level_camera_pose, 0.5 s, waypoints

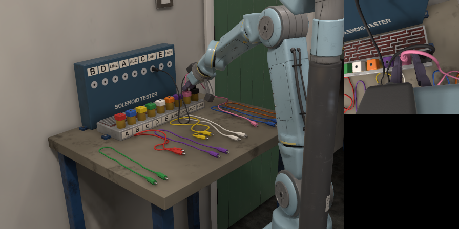R 28 410 1383, -53 67 52, 71 1 70, 22. Camera 504, -2 34 94, 100 5 0
R507603596447567552571501570022

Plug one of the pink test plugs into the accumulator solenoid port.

R511598591450571549571501570022
